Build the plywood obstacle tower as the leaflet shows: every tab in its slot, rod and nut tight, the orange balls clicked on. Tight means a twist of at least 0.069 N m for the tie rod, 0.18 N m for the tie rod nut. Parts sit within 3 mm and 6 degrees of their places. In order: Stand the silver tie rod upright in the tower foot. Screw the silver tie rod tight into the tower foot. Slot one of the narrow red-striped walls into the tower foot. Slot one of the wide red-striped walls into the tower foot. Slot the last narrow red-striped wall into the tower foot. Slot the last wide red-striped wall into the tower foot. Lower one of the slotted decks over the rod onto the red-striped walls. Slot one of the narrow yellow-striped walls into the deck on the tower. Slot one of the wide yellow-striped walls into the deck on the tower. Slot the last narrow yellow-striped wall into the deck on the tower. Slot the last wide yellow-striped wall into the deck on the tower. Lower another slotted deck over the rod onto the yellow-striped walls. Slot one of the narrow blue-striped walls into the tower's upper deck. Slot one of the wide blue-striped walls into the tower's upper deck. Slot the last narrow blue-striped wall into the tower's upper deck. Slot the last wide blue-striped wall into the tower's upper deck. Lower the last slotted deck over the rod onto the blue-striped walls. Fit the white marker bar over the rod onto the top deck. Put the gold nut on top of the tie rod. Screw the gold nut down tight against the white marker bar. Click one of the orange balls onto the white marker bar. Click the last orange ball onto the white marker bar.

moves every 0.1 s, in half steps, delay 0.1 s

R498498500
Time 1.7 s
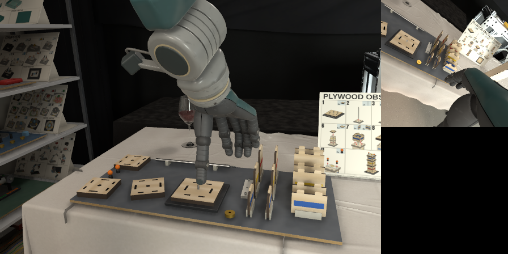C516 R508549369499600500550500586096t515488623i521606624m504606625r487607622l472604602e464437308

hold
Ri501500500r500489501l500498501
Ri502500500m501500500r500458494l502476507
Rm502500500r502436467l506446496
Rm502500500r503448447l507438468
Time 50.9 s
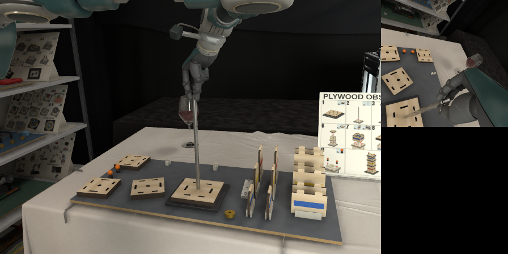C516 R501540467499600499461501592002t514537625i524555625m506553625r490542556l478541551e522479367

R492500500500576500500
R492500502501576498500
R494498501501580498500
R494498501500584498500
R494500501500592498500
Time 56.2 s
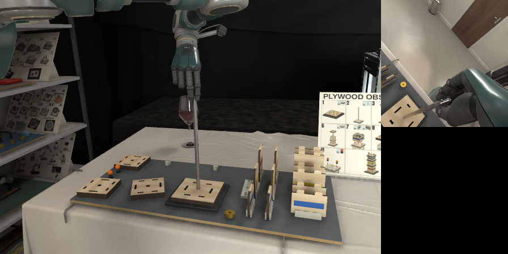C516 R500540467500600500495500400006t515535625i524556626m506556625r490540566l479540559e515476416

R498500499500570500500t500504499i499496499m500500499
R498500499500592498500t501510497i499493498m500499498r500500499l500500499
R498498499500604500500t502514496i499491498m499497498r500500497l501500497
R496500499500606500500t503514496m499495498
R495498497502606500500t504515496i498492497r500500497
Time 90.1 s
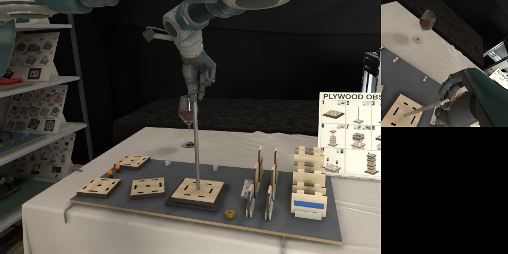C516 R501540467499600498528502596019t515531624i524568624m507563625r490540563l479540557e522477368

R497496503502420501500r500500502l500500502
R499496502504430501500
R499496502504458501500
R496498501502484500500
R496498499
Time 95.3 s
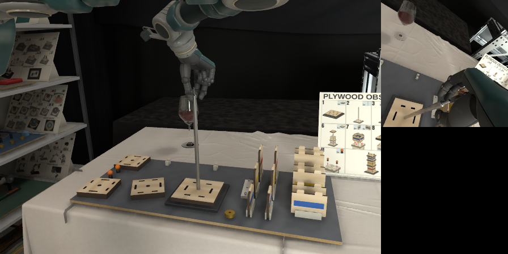C516 R501540467499600500557501582022t514528624i524565625m506565625r490541560l478540556e523477372

R498494499i499500500r500499505
R498476499r500500502l500500501
R498458499r500500501
R496448499
R496448499
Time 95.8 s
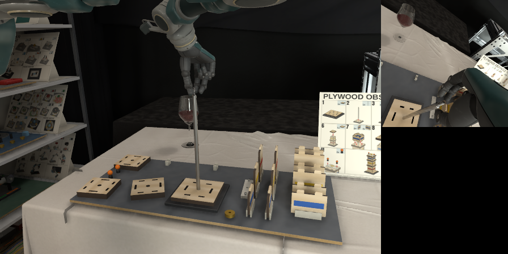C516 R501534467499600500557501582022t514528624i523565625m506565625r490540565l478539559e523476371

R496466499
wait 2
R498500499
hold
B500497500
B500491500
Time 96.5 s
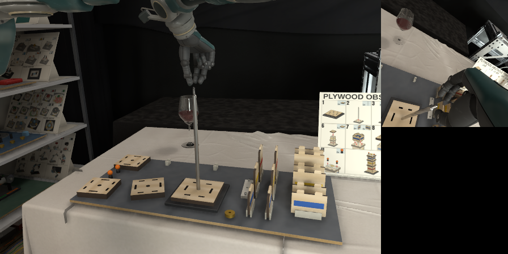C516 R501529467499600500557501582022t514528624i523565625m506565625r490540566l478539559e522475371

B500483500
B499476500
B499470499
B499465499
B500460499
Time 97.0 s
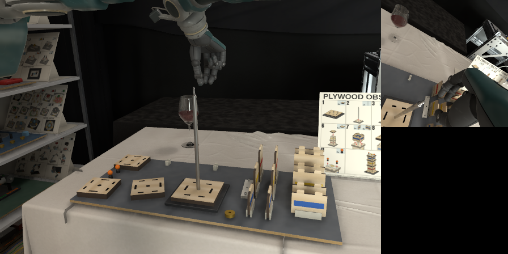C516 R510529464499600500557501582022t514528624i523565625m506565625r490540566l478539559e531475367

B500457500
B500454499
B499452499
B499451499
B499452499
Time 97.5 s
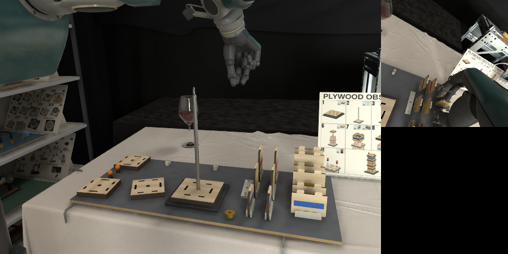C516 R532529456499600500557501582022t514528624i523565625m506565625r490540566l478539559e552475359

B499453499
B500455499
B500458500
B500463500
B499467500
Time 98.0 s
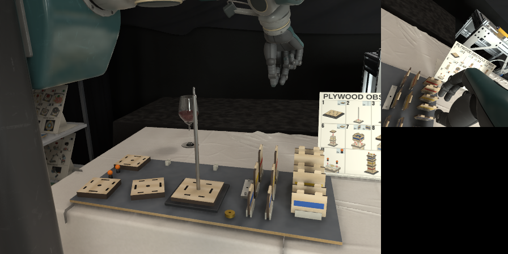C516 R554529447499600500557501582022t514528624i523565625m506565625r490540566l478539559e575475351

B499473499
B500479499
B500486499
B500493500
hold
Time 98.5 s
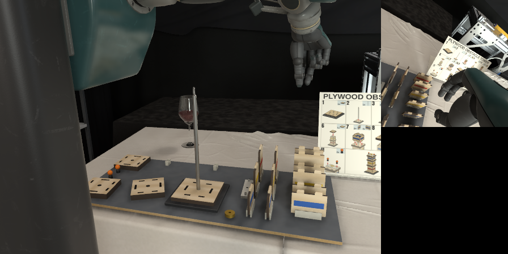C516 R567529442499600500558501582022t514528624i523565625m506565625r490540566l478539559e588475346

hold
hold
R498500500500498500500
R495502503500494498500
R488502509497490497500
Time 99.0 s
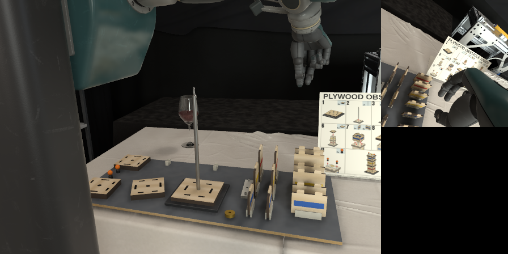C516 R567529443499600500557501582022t514528624i523565625m506565625r490540566l478539559e588475346

R481504517497484495500
R474506522495478495500
R467510526494472493500
R462512530495470495500
R458514532497466495500
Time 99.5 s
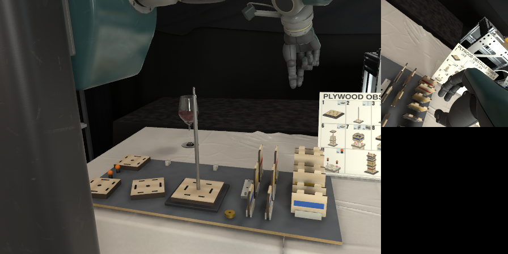C516 R561531448504600496540502591022t514528624i523565625m506565625r490540566l478539559e588476354

R454516533497464497500e496548534
R452520532498464499500e490600529
R451526528498464500500e484610526
R451528528500466502500e481592525
R456528523503470503500e479576517
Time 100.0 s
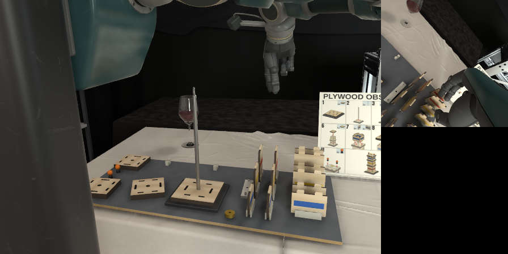C516 R552535456507600495513504599022t514528624i523565625m506565625r490540566l478539559e587491362

R463528517503474503500e478570509
R470530511503476503500e476570502
R477528507503480505500e474566494
R484528504501484506500e473560492
R490526502501488506500e475552489
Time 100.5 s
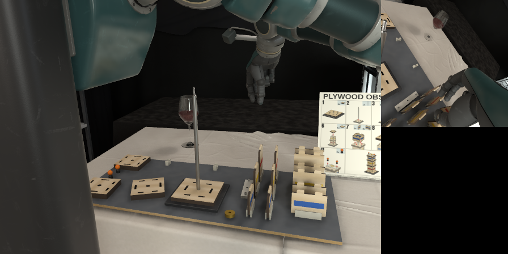C516 R543543460504600498490502599022t514528624i523565625m506565625r490540566l478539559e581510364

R494524499503492503500e478544487
R497520497502494501500e482534486
R497512497500496502500e487524489
R497506497500498502500e492512494
hold
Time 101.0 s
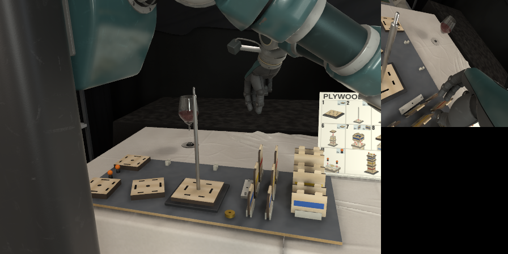C516 R542549460500600500482500598022t514528624i523565625m506565625r490540566l478539559e575520362

R496500499
hold
hold
R500514510506488492500t501501500i500499500m500499500
R503530522513476485500t501503500m500498499
R506538527516470480500t500501500m500499500
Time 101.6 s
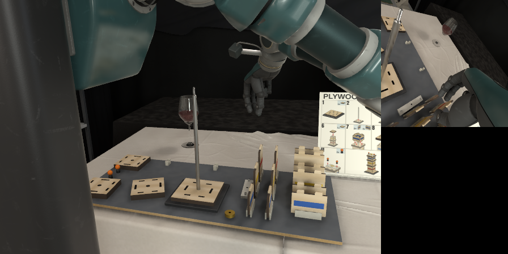C516 R542551462503600503477498597021t515528624i523565625m506565625r490540566l478539559e575521362

R506538527518468479500t500504499i500498499m500498499
R506538525518468479500t501510498i500495499m500495499r500500497l501500498
R506538525518470481500t500501500i500500501m500499500r500500501l501500500
R506538527516470482500t500504499i500499500m500498499r500500499l500500499
R506538527516470482500t499494502i500503501m500504501r500500502l500500501
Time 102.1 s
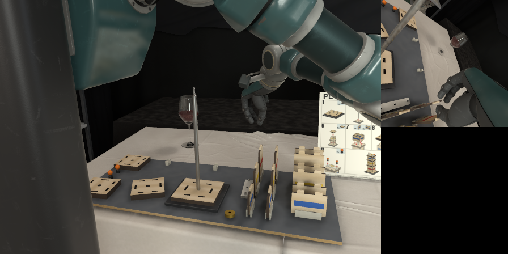C516 R545561470517596521450490586012t516535623i523562625m506561624r490540565l479539558e573523362

R504536528518470481500l500500501
R506538525518470481500
R506538527518470479500
R508538527516470480500
R508538527516470482500
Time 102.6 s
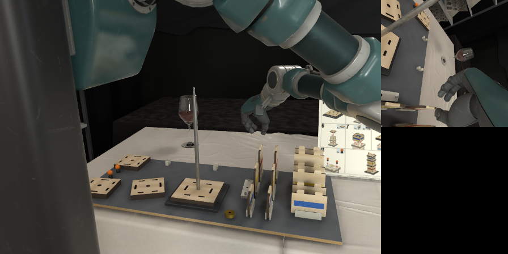C516 R548572478525588541427490567019t515530625i523564626m506564625r490540566l479539560e572524364

R508538527518470481500
R506538527518468479500
R508536527516468480500
R508538527516470480500
R508536525516472482500
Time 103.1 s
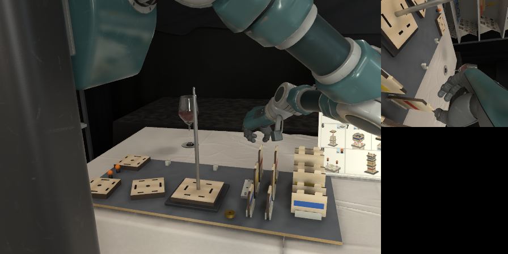C516 R551581486525576560410495543019t515530625i523564626m506564625r490540566l479539560e571525369

R503522514512480489500
R499506504505492495500
hold
hold
hold
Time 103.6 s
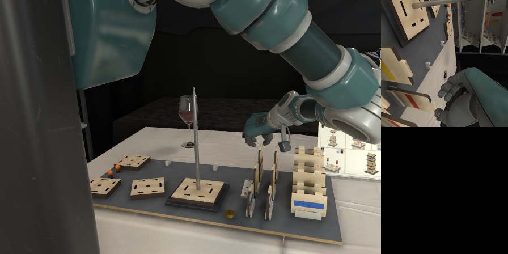C516 R552585489523571567406499533019t515530625i523564626m506564625r490540566l479539560e567528373

hold
R500498498
hold
R500498498
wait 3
R498516499t500506500i500494500m500495500
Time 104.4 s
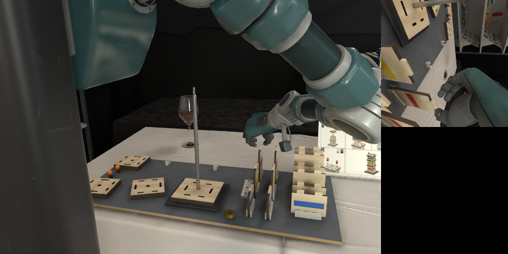C516 R552585489523571567406499533019t515530625i523564626m506564625r490540566l479539560e567528372

R498534500
R498544500t500506500i500494500m500495500
R498540500t500506500i500494500m500495500
R500524498t500505500i500494500m500495500
Rt500505500i500494500m500495500
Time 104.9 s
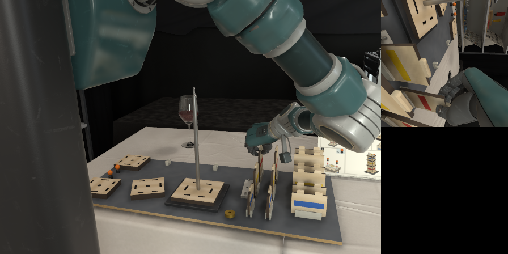C516 R552594490523571567406499533005t515537625i524557626m506558625r490540566l479539560e563532374

R499500496t500501499i500499499m500497500
R497500497t501507498i499496498m500498499
Rt502512496i499494498m500497498r500500497l500500498
R498496500t502515495i498492497m500496497l501500497
R498478500r500500497
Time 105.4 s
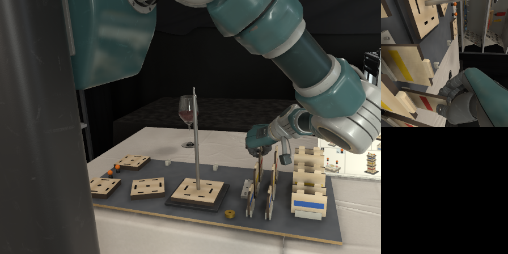C516 R552594489523571567406499533002t515538625i524555626m506555625r490540565l478539559e563533374

R498458499r500500497l501501497
R498446499r500500497
R496450499l500500498
R496468499t502512496m499494498r500500497l500500498
hold
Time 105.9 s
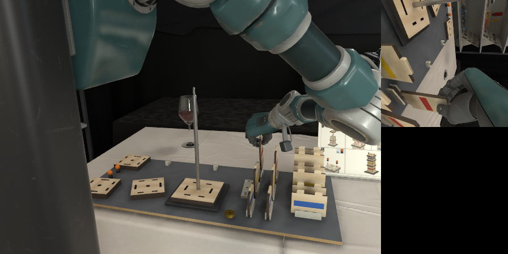C516 R552584490523571567406499533001t514539624i524555626m506556625r490540561l479540555e567529372

R498498499r500501497l500501498
hold
R498490499
R495454495r500501499l500501498
R487418487e534460486
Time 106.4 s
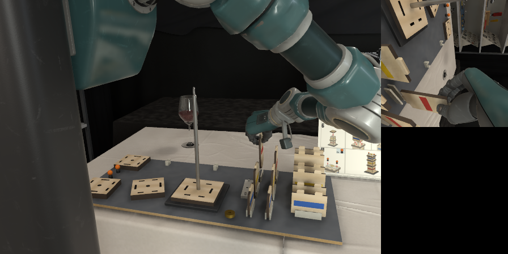C516 R552583489523571567406499533001t514539625i524555626m506556626r490541557l478541552e568528372

R465424465
R443456440500500502500m500494497r499501499
R427492425501502504500
R422514424503502503500
R418530429
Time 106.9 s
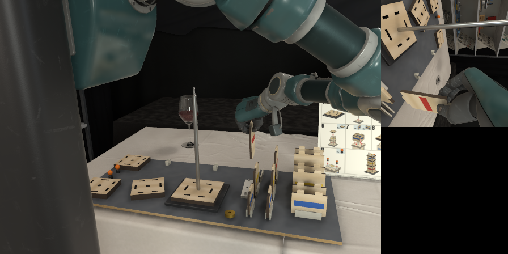C516 R541571477523570567406498534001t514539625i524555626m506556625r490542556l478542551e575521362

R413532436502500501500
R405534446503500503500
R404538457
R408550466500500502500
R418556474
